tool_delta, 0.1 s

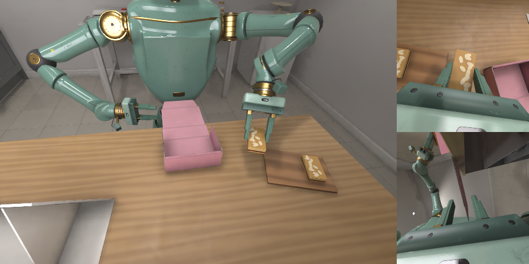R -164 493 658, 100 1 -1, -1 100 0, 40. L 189 381 408, -12 78 -62, -98 0 19, 47. Base. Camera 491, 3 67 74, 100 -5 0

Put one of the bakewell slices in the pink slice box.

R500500500 L501551500506500493495 B500500500
